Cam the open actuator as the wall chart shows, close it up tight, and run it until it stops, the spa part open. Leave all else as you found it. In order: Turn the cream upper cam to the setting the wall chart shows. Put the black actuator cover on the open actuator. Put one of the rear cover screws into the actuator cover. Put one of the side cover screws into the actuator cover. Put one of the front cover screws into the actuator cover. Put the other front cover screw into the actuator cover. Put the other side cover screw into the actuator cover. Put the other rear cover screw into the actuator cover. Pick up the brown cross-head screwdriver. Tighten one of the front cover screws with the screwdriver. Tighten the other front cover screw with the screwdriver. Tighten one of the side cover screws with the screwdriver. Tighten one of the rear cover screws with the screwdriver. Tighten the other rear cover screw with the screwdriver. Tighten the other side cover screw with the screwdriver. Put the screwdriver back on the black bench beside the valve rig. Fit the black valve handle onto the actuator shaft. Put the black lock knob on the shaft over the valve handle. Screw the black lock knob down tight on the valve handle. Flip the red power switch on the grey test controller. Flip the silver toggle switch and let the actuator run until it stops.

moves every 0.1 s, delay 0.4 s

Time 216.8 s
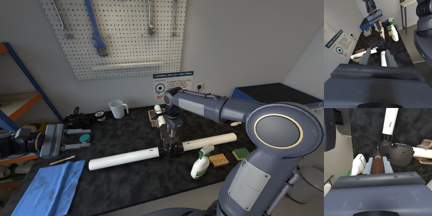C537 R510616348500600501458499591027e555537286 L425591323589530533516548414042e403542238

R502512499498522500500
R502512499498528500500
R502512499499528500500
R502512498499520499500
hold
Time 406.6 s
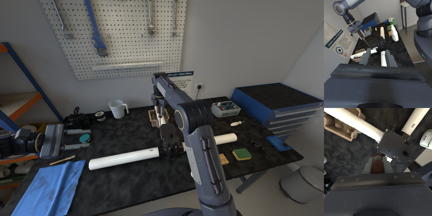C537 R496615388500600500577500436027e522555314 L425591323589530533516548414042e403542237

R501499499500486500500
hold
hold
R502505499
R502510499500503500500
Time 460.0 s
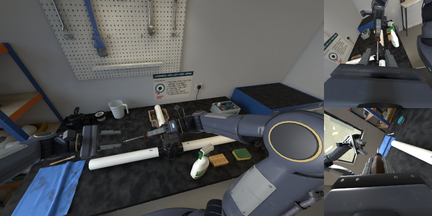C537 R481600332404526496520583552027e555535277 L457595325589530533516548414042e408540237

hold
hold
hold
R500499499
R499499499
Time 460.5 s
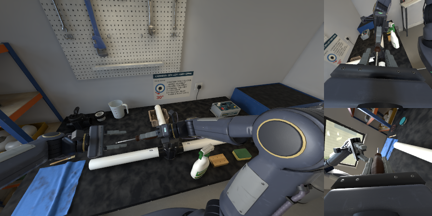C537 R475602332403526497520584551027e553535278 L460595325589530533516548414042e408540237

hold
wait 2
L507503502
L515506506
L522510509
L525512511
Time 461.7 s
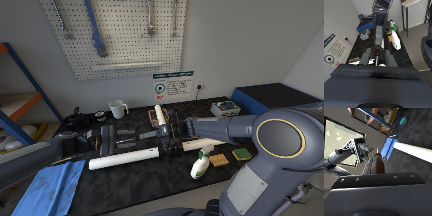C537 R475602332403526497521584551027e553535278 L470600330590530533516548414042e403542243

hold
hold
L500499499500500500460
L500500499500500500460
L501500499500500500460
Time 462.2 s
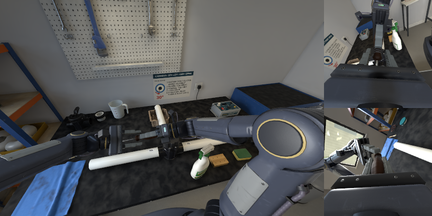C537 R475602332403526497520584551027e553535278 L474602332589531533515548414042e400545248

hold
L501499498500500500473
hold
hold
hold
hold
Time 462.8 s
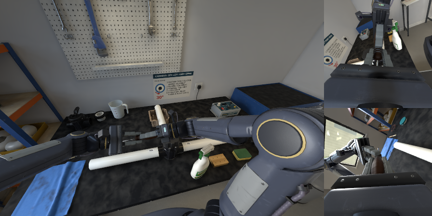C537 R475602332403526497521584551027e553535278 L474602332589531533516548414025e400545248

hold
R500499500500500500528
hold
hold
hold
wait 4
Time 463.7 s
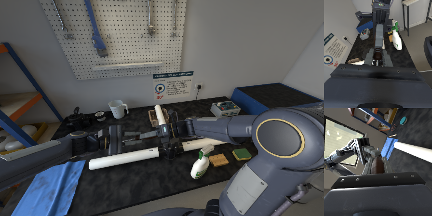C537 R475602332403526496520584551031e553535278 L474602332589531534516548414025e400544248

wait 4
R500500498
hold
hold
hold
R515496499 L490502499e494503499
R531492500 L479505499e493504497
R547487502 L468508499
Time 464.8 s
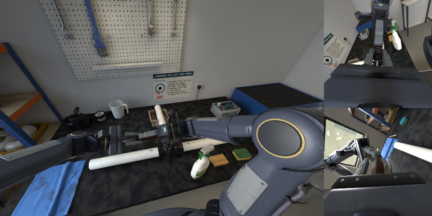C537 R475602332403526496520584551055e553535278 L474602331589531533515548414025e400544248

R554486503502500499500 L464511501
R554489505507498495500 L465515510497498500500
R549494507514495490500 L469519519493495500500
R542500511519492485500 L472521524491493501500
R540502512522490482500 L473522526492493501500
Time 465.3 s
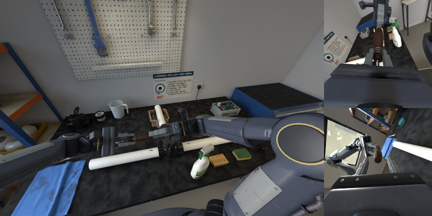C537 R489598332403526497520583551055e560535274 L464605332589531533516548414025e398546247

R540503512523488481500 L474522527492493501500
R540503512523486481500 L474522527491493501500
R539504513521484481500 L475521526491493501500
R540503513520483480500 L474522526492493501500
R539503512518482480500 L474522526492493501500
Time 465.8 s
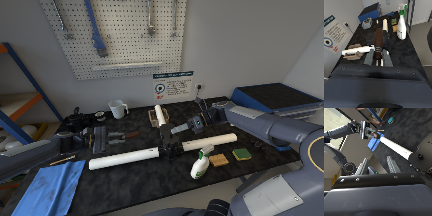C537 R513597337413548496529559575055e568537268 L449616343586536537523537410025e391552254

R540502512517480481500 L474522525492493501500
R540502513516479481500 L474521526492493500500
R540503513514479481500e487498512 L474521526492494500500
R541503512513477480500e486498513 L474522526491494501500
R539503511511477481500 L475523525491493501500
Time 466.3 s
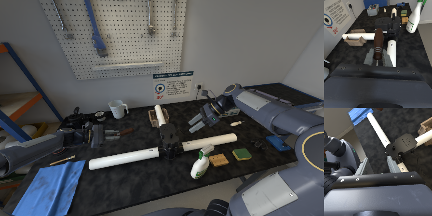C537 R534599344436577496516518597055e567537269 L435628358580544541534523409025e387560266

R539505511509476480500 L476525524491492501500
R537508510507475480500 L477527523491492501500
R535512509506475481500 L479528520492493501500
R536516509504477482500 L483529517495495501500
R539526509502486488500 L487531513
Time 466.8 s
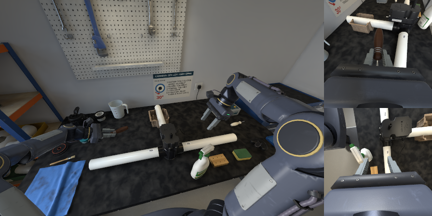C537 R555600350468595497478496597055e562536274 L422640372575551542544509411025e386569278

R541537509501495495500 L491532509499499500500
R537546507 L495533504
R532551504 L499533500
R529554503 L500534499
R529555503 L500533499
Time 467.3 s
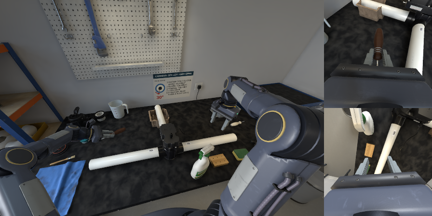C537 R575610355496600497445501583055e558537281 L413656381570557543551501414025e386581289

R528554503 L500526499
R526552502 L500519499
R521543501 L500512499
R515531500 L501508499
R508516500 L500503499
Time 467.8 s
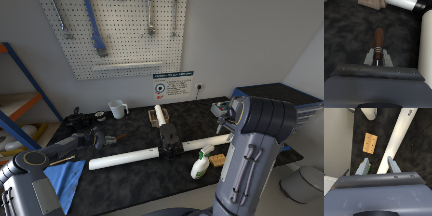C537 R592638358497600497445501583055e557543297 L412674382570557542552500414025e384594294

hold
R500499500
hold
hold
hold
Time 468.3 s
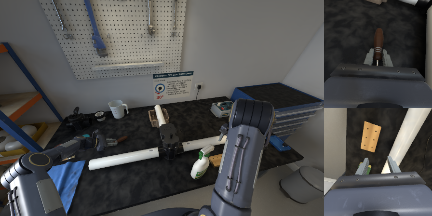C537 R600655358496600497445500583055e561552310 L412679382570557543552500414025e383599295

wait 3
R500499499 L500500499
L500501499
L500502498
L500503498
R500499499 L501503498
L501503499
L501503499
L500499499
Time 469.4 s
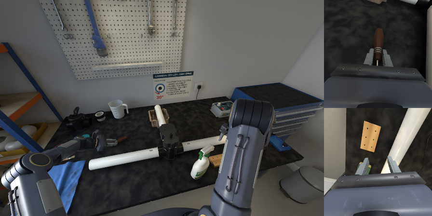C537 R600655359497600497445500583055e561552309 L412680382570557542552500414025e383600295

hold
hold
hold
hold
hold
